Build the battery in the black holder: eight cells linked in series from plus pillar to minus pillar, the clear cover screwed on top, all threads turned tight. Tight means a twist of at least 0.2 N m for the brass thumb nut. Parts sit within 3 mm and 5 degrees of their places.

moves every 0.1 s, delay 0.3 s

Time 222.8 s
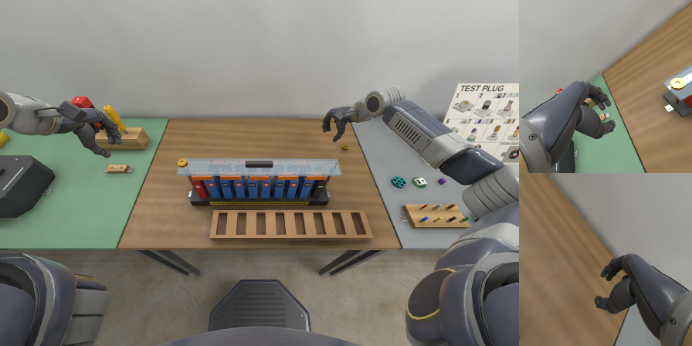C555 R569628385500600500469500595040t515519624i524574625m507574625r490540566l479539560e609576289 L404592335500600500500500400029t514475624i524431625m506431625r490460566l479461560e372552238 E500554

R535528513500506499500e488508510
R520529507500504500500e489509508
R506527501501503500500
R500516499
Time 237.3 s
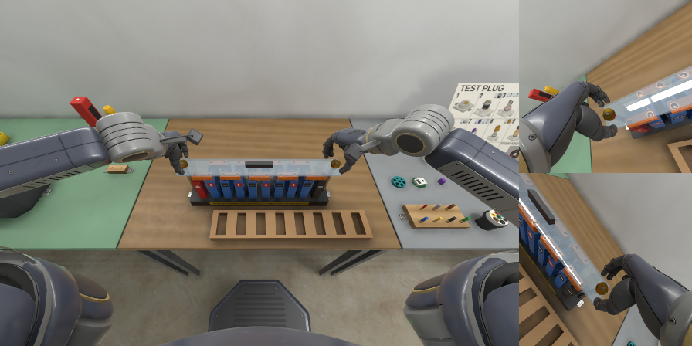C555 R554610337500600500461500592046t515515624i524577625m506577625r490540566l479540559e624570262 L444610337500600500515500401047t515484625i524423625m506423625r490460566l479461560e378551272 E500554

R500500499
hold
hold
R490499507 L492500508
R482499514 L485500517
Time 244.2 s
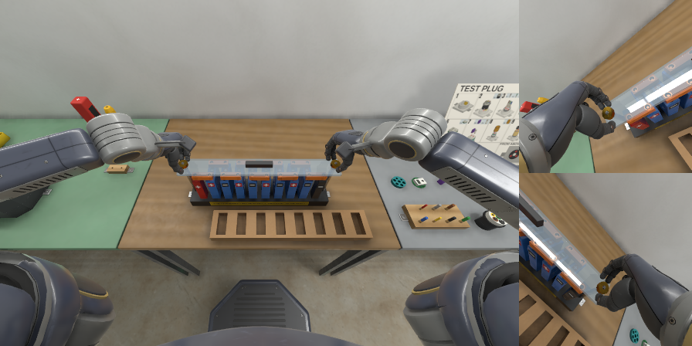C555 R554611337500600500475500597029t515524625i524569625m507568625r490540566l479540559e623570264 L444611337500600500500500400030t515477624i524433626m506430625r490460566l479461560e377552268 E500554

Ri500496500m500500499 Lt500495500m500505500
R500499499500501500500i500495500 Lt500495499i499505499m500502499
R500500499500505500500i500494500 L500500499500505500500t502482494i498512496m500508496r500500498l500499498
R500499499500510500500t500501500 L500500499500510500500t503471487i497518494m500514493r500500497l500500497
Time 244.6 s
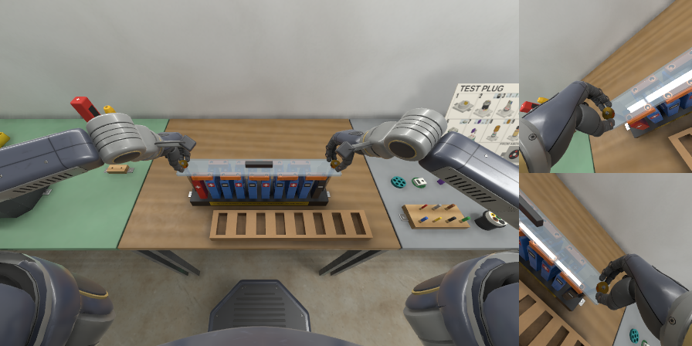C555 R554611337500600500475500597022t515527625i524564626m507564626r490540566l479540559e623570264 L444611337500600500500500400022t515471625i524434626m506435625r490460566l479461560e377552268 E500554

R499499498500516500500t501514496i499495498m499495498r500500499l500500499 L499499499500515500500t504467485i497519493m499516493l501500497
R500500498500520500500t503524493i498492496m499491497r500500497l500500497 L500499499501520500500t502475490i498515495m500511495r500500497l501500497e496499486
R500500499501522500500t504527491i497490495m499488496 L500499499501522500500t500475490r500500497
R500499499501522500500t505525492i497489496r500500497e492495522 L501499499500522500500t499472488i498517494m500511495l500500498
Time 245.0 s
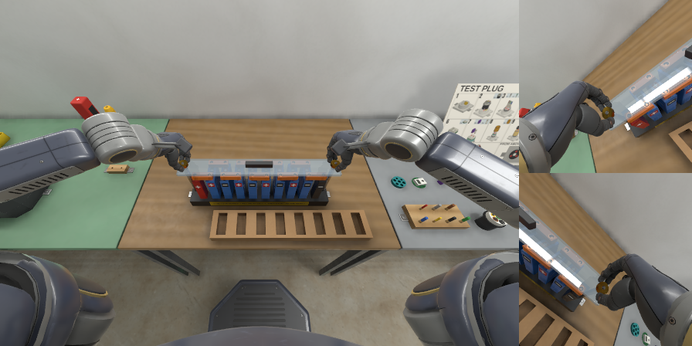C555 R554611337499600500486500599021t514526625i525560626m507565625r490540566l479540559e623570265 L444611337500600499490499401017t516468624i524436625m506436624r490460564l479461558e376552266 E500554

R501499500500522500500t508527490i497487495m499486494r500500497l501501498 L501499499500522500500t497469486i497519493m500513494r500500497l500500498
R502499500500522500500t510530488i497486495m499483493l501501498 L501499499500522500500l500499498
R502499499500522500500t511533486i497485494m499481492r500500497l501501498 L501499499500522500500t495470486r500499497l500499498
R504499499500520500500t505531486m500481491r500501497l500500498 L501499498500521500500t493470486l500499498
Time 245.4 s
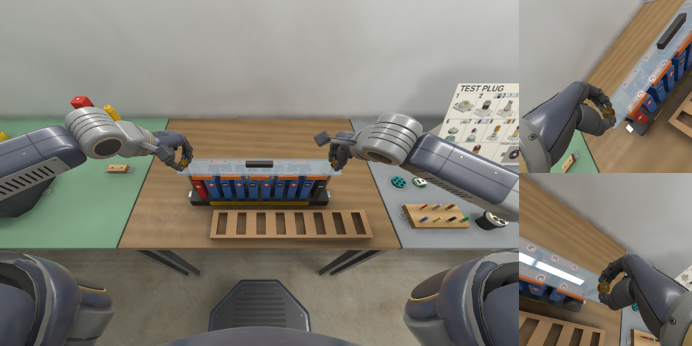C555 R554611337499600500513500599017t510530624i524560625m506565625r490540563l478540556e621569273 L444611337500600500463500407016t520468624i524436625m506437624r490460561l479461555e375552261 E500554

R504499498499519500500t505531486m500479490l500500498e487496520 L501499498500519500500
R504499498499518499500r500501497l500500498e490487519 L501499497500518500500t489470487m500510496r500499499l500499499
R505499497500517499500e491482516 L502499497501517501500t487471487i498520493r500499499l500499499
R505499497500516500500e492481513 L502499497500516501500
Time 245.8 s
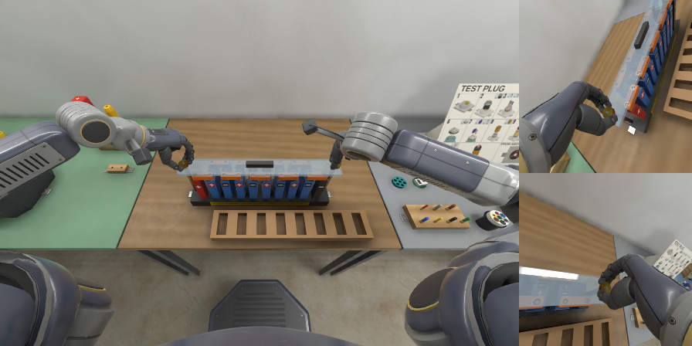C555 R554611337499600501545500589013t514532624i523555624m506565625r490540559l479541553e616569282 L444611337501600500434500425015t525467623i523436625m506439623r490459558l479460552e374557259 E500554

R506500496499515500500m498476489r500501499l500501499e493482511 L501499497500514501500t485471486r499499499l500499499
R506500495498512500500t499524489i499494498m498475488e493483509 L500499498500512501500t485472487i496516494m501512495
R506500494498508499500t499524489i498491497m499480492r500501499e496490505 L500499499500508501500t483472486m501512494r500499499
Re498497502
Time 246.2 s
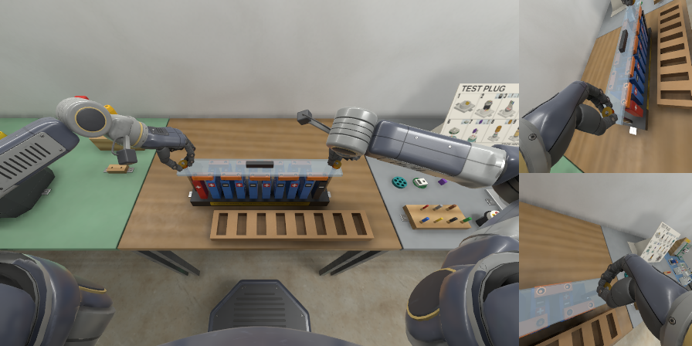C555 R554610337499600501565499576004t520539622i522550622m507566625r490541557l478541552e611562289 L444611336501600500418500442013t525466623i525438625m505439624r490458557l478459551e375561261 E500554

Ri498488495m499481492r500501499
Rt497518491i498486494m498479491 L500499499
Rt497513493i499489495m498484493 Lt490478491i499512496m501510496
Rt499505498i499496499m499494498e502497499 L500498499t495493498i500504499m501503499
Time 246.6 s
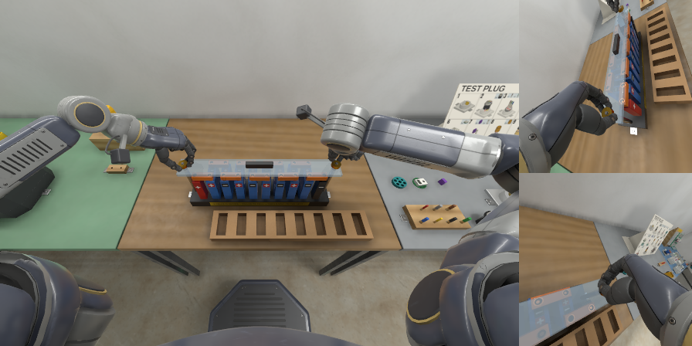C555 R554610338500600502571499570000t523549619i522553624m507563626r490542556l478542551e609558292 L444611336501600500414500449013t525465623i523438625m505438624r490457556l478458551e375563262 E500554

R503501492t500498500i500501500m501501500r500499500e499491500 Lt500501500i500499500m500499500
Rt499497500i499501499m501503499e500490500 Lt499502500i499498500m500498500
Rt498495501i499501499m500503499e499490500 Lt498503500i499497500m500496500
R502500495t497494501i499501499m500503499e501490499 L501498499t498504500i499496500m500496500
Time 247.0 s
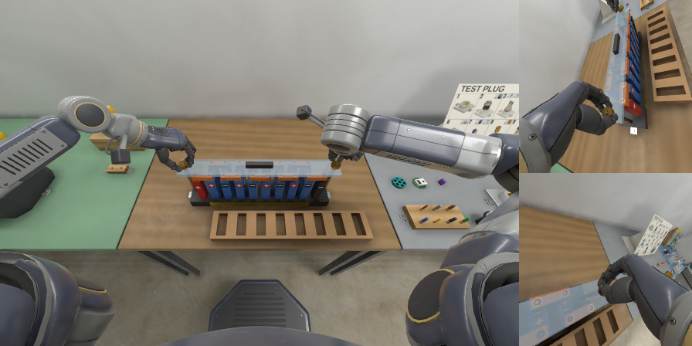C555 R554611338500600501572499570000t525549619i523555625m507564627r490543556l478542551e609558292 L444611336500600500414500449014t526466623i525437625m505438624r490457556l478458551e375564262 E500554

Rt492478505i500513500m499510499r500498503l500498504e500491499 Lt493511501i499492500m501490501r500500503l500502504
Rt489471505i500516499m499510498r500499506l500499503 Lt492511501i500492500m501491501r500501503l500501503
Rt486469504i501516499m499505499r500499505l501498506 Lt492507501i500496500m501496501r500502507l501502506
Rt489479502i501505500m500498500 Lm501500500r500501504l501500503
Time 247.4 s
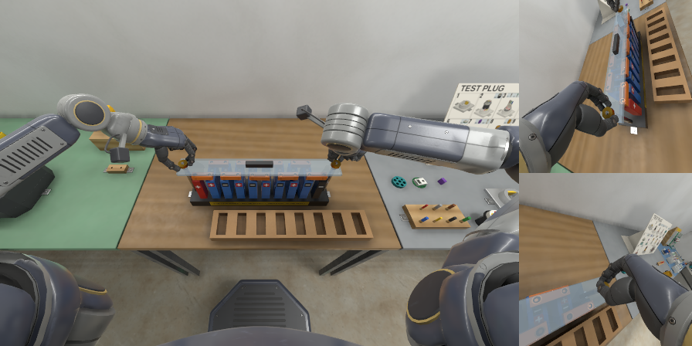C555 R554610337500600501572499570005t526545619i523561625m507569626r490542556l478542551e609553292 L444611336500600500413500450023t525470623i523433626m505433624r490457556l478458551e375563263 E500554

Rt498497501i501499501r500501504l501499504 Lt497500500l500500503
Rt502506501l500500502 L500500499r500500502l500500502
Rl500500502
R499500500i500499500r500500502 Lr500500502
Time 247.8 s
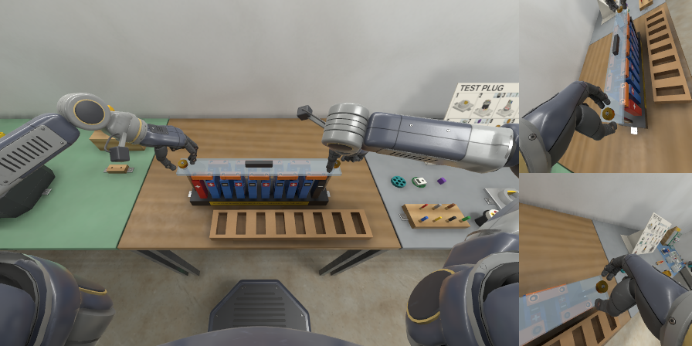C555 R555610337500600500572500569047t512513624i523576625m506575625r490540562l479539557e608551293 L444610337500600500413500450037t516479624i523427626m506427625r490459562l478460556e375563264 E500554

R499501500 Lr500500502l500500501
R500501500r500499501
hold
Lr500501501l501501501
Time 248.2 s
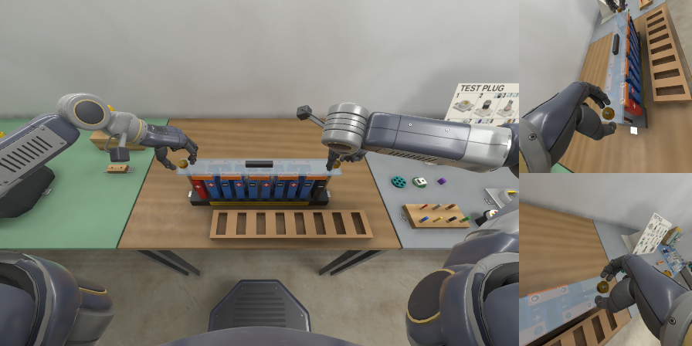C555 R554610337500600500572500570038t514520625i524573625m506573625r490541565l479539559e608551293 L444610337500600500413500450037t515479624i523427626m506427625r490459564l478460558e375563263 E500554

R500500499
R500500499500499500500 L500499499500499500500
R500500499500493500500 L500499499500494500500
R501499499500486500500 L501499499500486500500e497490493
R501499499500477500500e516494479 L501499499500477500500
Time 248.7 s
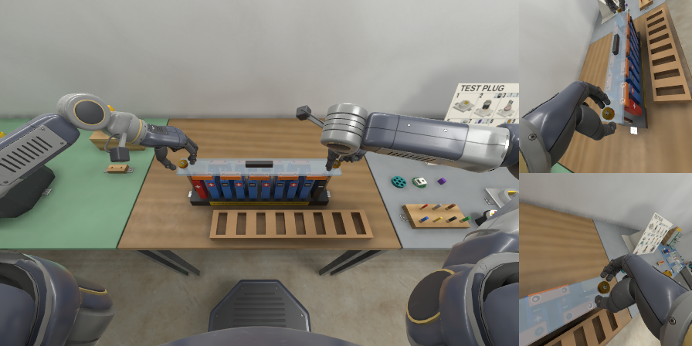C555 R554611337500600500572500570038t514520625i524573625m506573625r490540566l479539560e608552293 L444610337500600500413500450037t515479624i523427626m506427625r490460566l479461560e375563263 E500554

R501499498500470500500 L500499498500470500500
R501499498500468500500 L501499498501467500500
R500499499501470500500t501505500i500496500m500496500e519501468 L501499499501469500500t500496500i500505500m500504500
R500500500501477500500t501506500i500495500m500495500 L501499500500477500500t500495500m500505500
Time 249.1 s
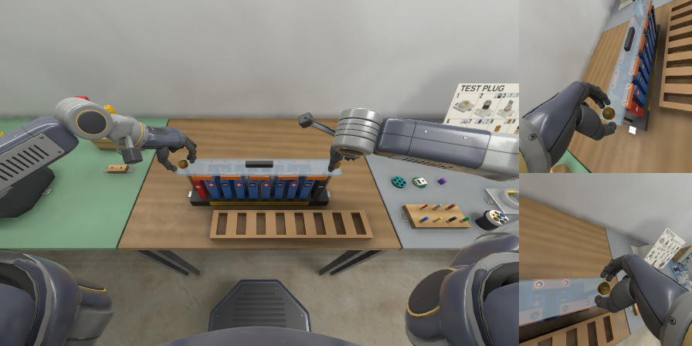C555 R554611337500600499551500586037t514520625i524573625m506573625r490540566l479539560e612550288 L444610337500600499429499429037t515479624i523427626m506427625r490460566l479461560e374559261 E500554

R501500499500485500500t500506500i500495500m500495500 L500500500500485499500i500506500m500505500e503490506
R502500499500493501500t500506500i500495500m500495500 L500501500500492500500t500496500i500506500m500505500
R502501499500498501500t500501500i500495500m500495500 L500501499t500496500i500506500m500505500
R502501499i500495500m500495500 Li500506500m500505500
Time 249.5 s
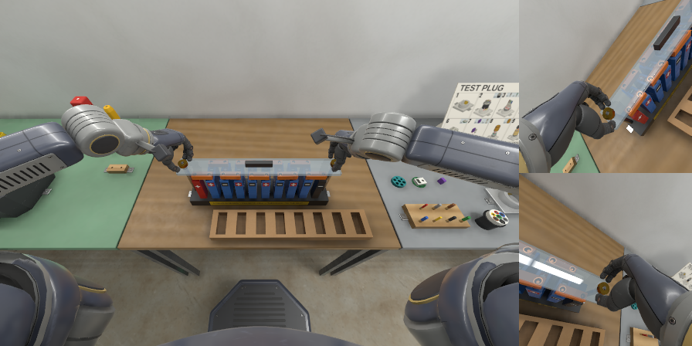C555 R554611338500600500514500599029t515525625i524569625m506569625r490540566l479539560e619550275 L444610337500600500462500408029t515475624i523431626m506431625r490460566l479461560e374550261 E500554

Ri500495500m500495500 L500500499t499496500i500501500m500505500
Ri500495500m500495500 Lt500495499i500505499m500503499
R500499499500501500500i500495500m500495500 L500500499500501500500t501482494i499511496m500508496r500499498l500500498
R500499499500505500500t499503499i500498500m500499500 L500500499501506500500t503470488i498517494m499514493r500500497
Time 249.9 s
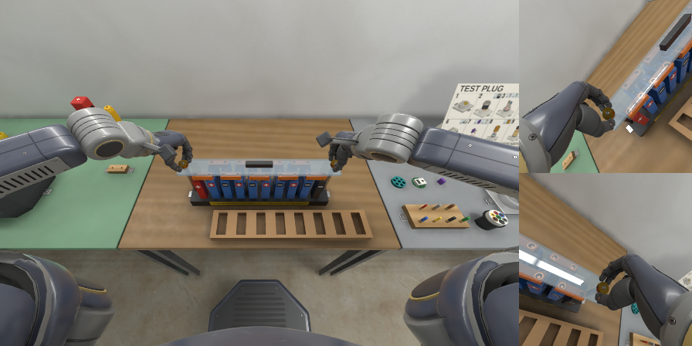C555 R555611338500600500510500599023t516525625i524563625m506564625r490540566l479539560e621551272 L444611337500600500466500406021t516472624i524436626m506435626r490460566l479461560e375548262 E500554

R500500499500511500500t500517496i499494498m499494497r500500499l500500499 L500500499501511500500t504466485i497518493m499516492l501500497
R500500498500518500500t502530490i498488495m499488494r500500497l500500497 L500499499500518499500r500500497
R500499499500523500500t504537485i497484493m499483491l501500497 L500499499500523500500t502467486i496518493m500516493r500500497l501499497
R500499499500524500500t504528490i497487495m499485493r500500497e484498527 L500499499500524500500t500468486
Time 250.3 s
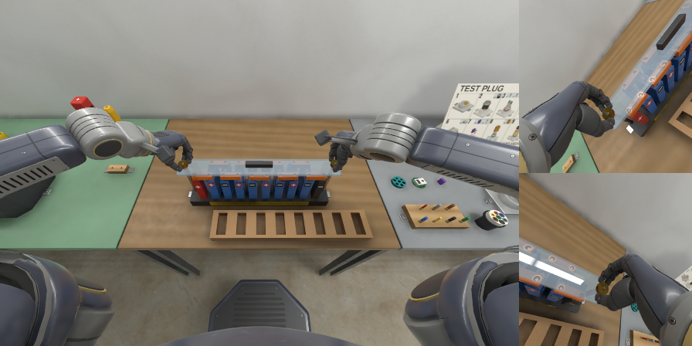C555 R555611338500600500513500599021t516525625i524560626m507561626r490540566l479539560e621551273 L444611337500600500463500407018t516470624i524438625m506437625r490460564l479461558e375549261 E500554

R501499499500523500500t505526491i497489496r500500497l501501497 L500499498500524500500i497519493m500514494r500500497l500500498
R501499499500521500500t507529489i497489496m499483492 L501499498500522500500t495468485l500500498
R502499498500519499500t509533487i498488495m499482491r499500497 L501499497500520500500i498521492m499512494r500500497l500500498
R502499497500517500500t511535485i498487494m499480490r499500497l500500498e487500516 L502499497500517501500t491468486i497521492l500499498
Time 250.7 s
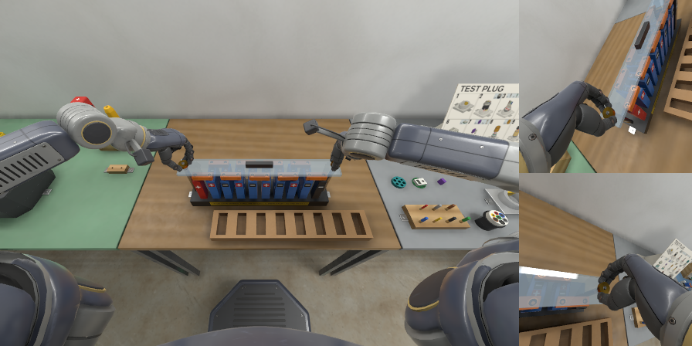C555 R555611337499600500547500589016t512529624i524558625m506562626r491540563l479539557e616552282 L444611337500600500434500425016t522469624i523437626m506439624r491460561l479460555e374554259 E500554

R502499497500514500500l500500498 L502499497501514501500
R502499498500508500500m498479489r500501497l500500498 L501499498501509500500t490469486i495519492r499499499l500499499
hold
Rt513534486i497488495l500501499
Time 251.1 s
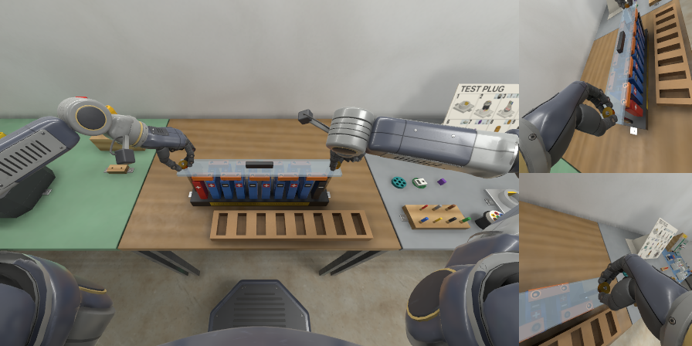C555 R555611337500600500568500573015t510529624i524556624m508563626r490540559l479540553e610552290 L444611336500600500416500446014t523468623i525438626m505440624r491460558l479460552e375561262 E500554

Lt489470486m501513494r500499499l500499499
Ri496485494m504483492r500501499l500501499
Lt488470486r500498499
L500499500
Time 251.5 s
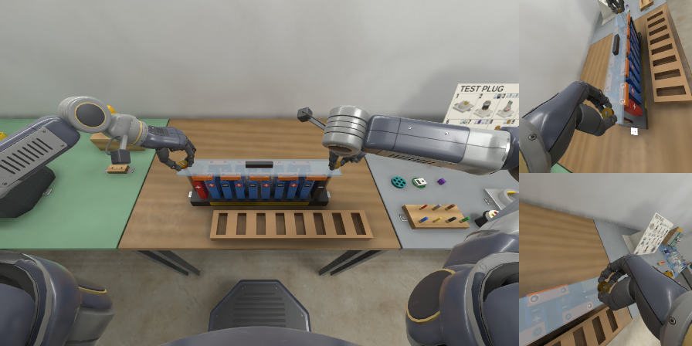C555 R555612337500600500571500570013t512530624i525558625m501560625r490541557l478541552e609552292 L444611337501600501414501450014t523467623i523438626m504439624r490459557l479459552e375563263 E500554

Rt510532486i496484493m503482491r499502499 L500499501t487470486
hold
Lt485470486
Ri495482492
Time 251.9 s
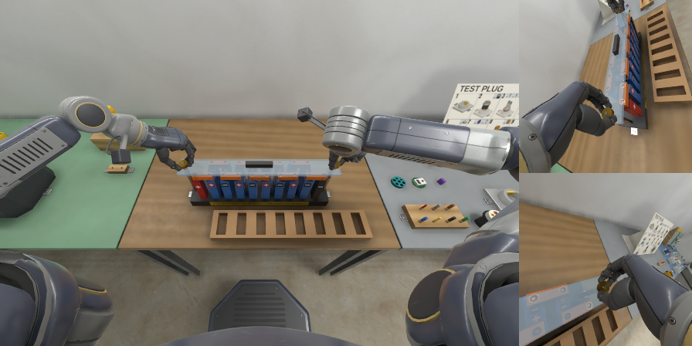C555 R555611337500600500571500570014t513530624i525559625m503561625r490542556l478541551e609552292 L444611337501600500414501450014t522468624i523438626m504439624r490457556l478458551e375563263 E500554

hold
Rt504518495i498490497m499491496 Lt494484495i499509497m501507497
R498498500t500501500i501499500m499500500 Lt501500500i500499500m500501500
Rt500499500i501501500m500502500 Lt500501500i500498500m500499500
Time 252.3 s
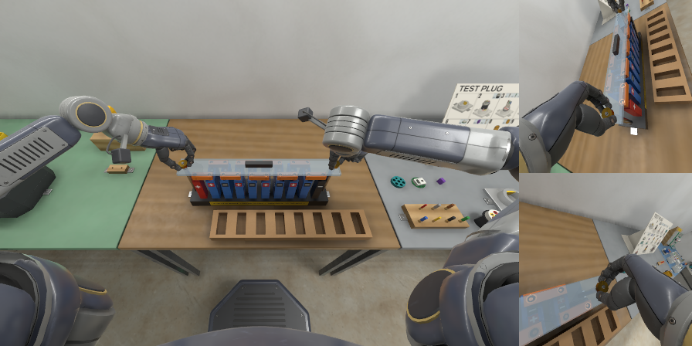C555 R555612338500600500572500570016t515529624i524560625m508561625r489543556l478541551e609552292 L444611337500600500414501450015t522468624i523438625m504439625r490457556l478458551e375563264 E500554

Rt501498500i500503500m501503500 Lt499502500i499498500m500497500
Rt501497499i500504499m501503499 L500499500t498502500i499497500m500495500
Rt501494499i500509499m500507499r500499502l500499502 Lt496507499i500493499m500491500r500501502l500501501
Rt500493500i499510500m499510500r501496503l501497503 L500499499t493509500i501491500m501492501r500503503l501503503
R500499499t500496500m499508500r500499505l501498505 Lt493507500i501494500m502494501r500502506l501502505
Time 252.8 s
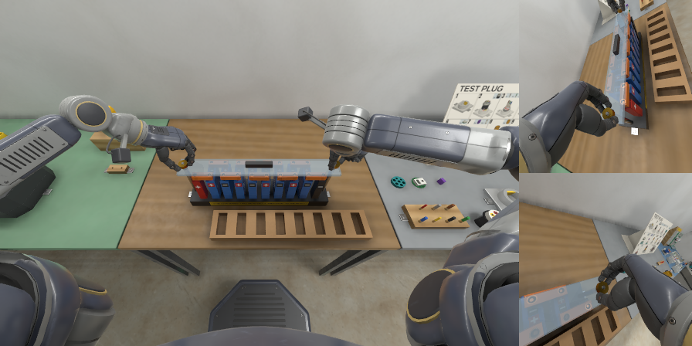C555 R555611338500600500572500570021t514526625i525562626m507564626r489543556l478541551e609552292 L444611337500600500413501450020t524471624i523435626m504438625r490457556l478458551e375563264 E500554

Rm499503500r500499503 Lt495503500r500501504
Rt500501500r500500506 Lt498500500r500500503l500500502
Rl500500502 Lr500500502l500500502
Rr500500504 L500499499r500500502
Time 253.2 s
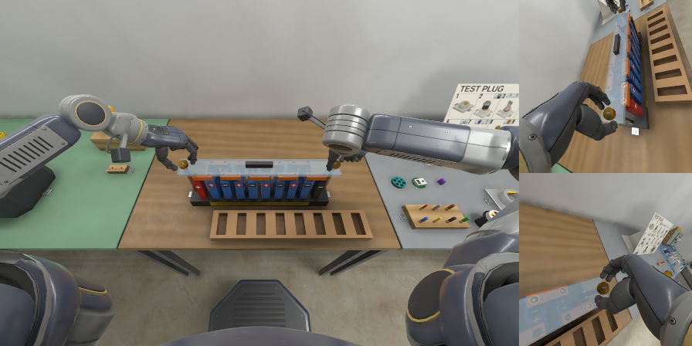C555 R555611338500600500572500570037t515520624i524572625m507573625r490540559l479539554e609552292 L444611337501600501413501450037t517479624i523427626m505429625r490460559l479461554e375563263 E500554

Rr500500502l500500502 Lr500500502l500500502
R501499498 Lr500500502l500500502
Rr500500501l501500502 Lr500500502
Lr500500502l501500502
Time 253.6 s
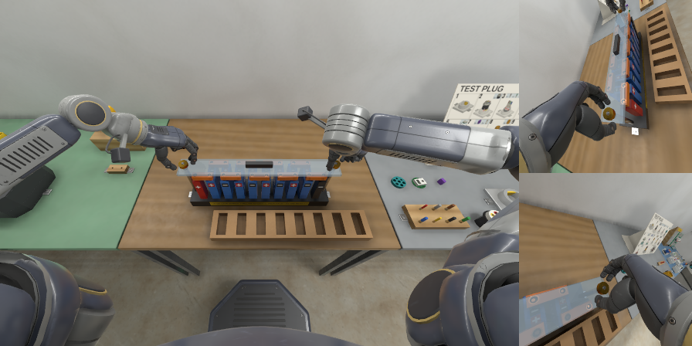C555 R555611338500600500572500570037t515521624i524573625m506573625r490540565l478539557e609552292 L444611337501600501413501450038t516480624i524427626m506428626r490460563l478461557e375563263 E500554

R501500499
hold
R501500499500499500500
R500499499500492500500
R500499499500482500500
R501499499500470500500e522495470
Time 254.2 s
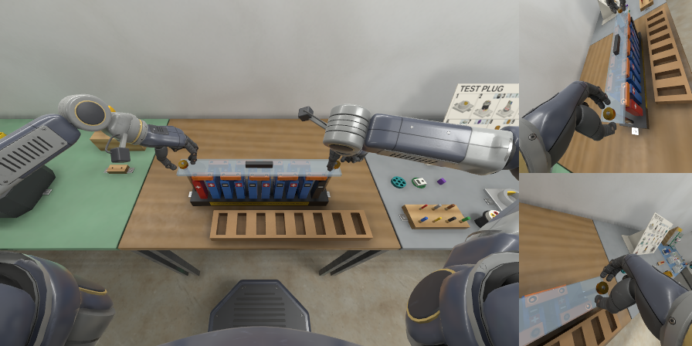C555 R555611337500600500572500570037t515521624i524573625m506573625r490540566l479539559e609552292 L444611337501600501413501450037t516480624i524427626m506428626r490460566l479461560e375562263 E500554

R501500498500460500500 Le500496501
R501500498500454500500
R501500498500452500500
R500500499500454500500e516504460
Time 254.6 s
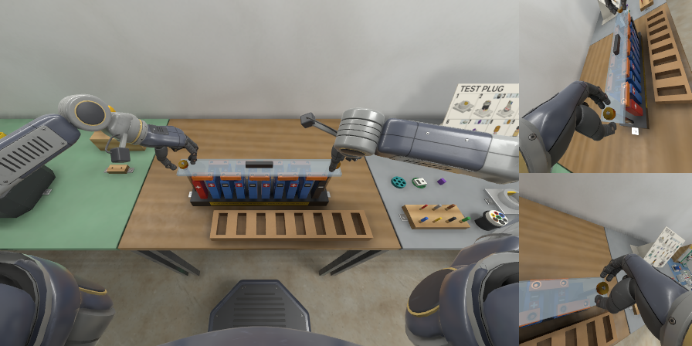C555 R555611337500600500551500586037t515521624i524573625m506573625r490540566l479539559e614551285 L444611337501600500413501450037t516480624i524427626m506428626r490460566l479461560e375562263 E500554

R500499500501458501500t500503500i500496500m500497500e508495471
R500498500501468501500t500504500i500495500m500496500
R500498500501480501500t500504500i500495500m500496500
R500500500500490500500t500504500i500495500m500496500e502502497
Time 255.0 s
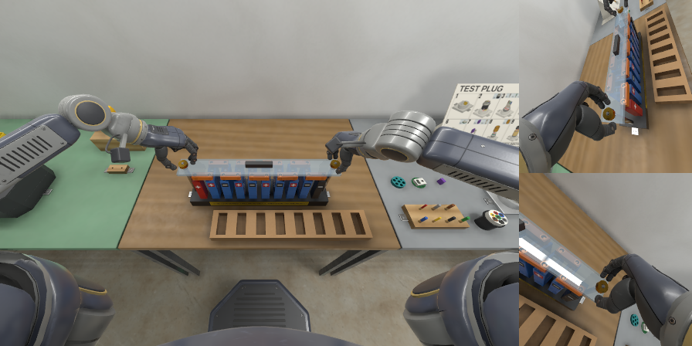C555 R555611337501600499485501599037t515521624i524573625m506573625r490540566l479539559e623552266 L444611337500600501413501450037t516480624i524427626m506428626r490460566l479461560e375562264 E500554

R500501499t500503500i500495500m500496500
Rt500504500i500495500m500496500
Rt500499500i500494500m500496500
R500500499i500494500m500496500
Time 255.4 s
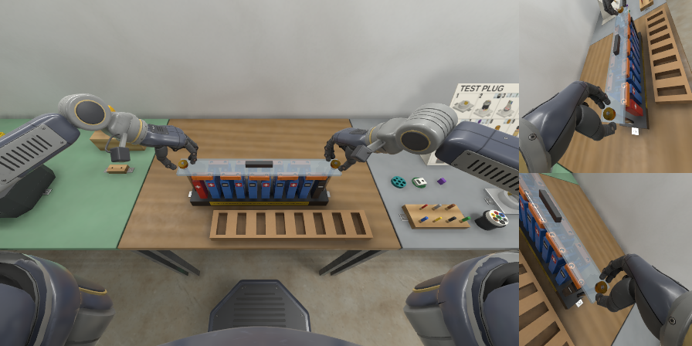C555 R555611338500600500452500588028t515525624i524567625m506569625r490540566l479539559e625551261 L444610337500600501413501450037t516480624i524427626m506428626r490460566l479461560e375561264 E500554

Ri499499500m500496500
R500500499500505500500m500496500
R500500498500510500500m500495500
R500500499500516500500m500498500
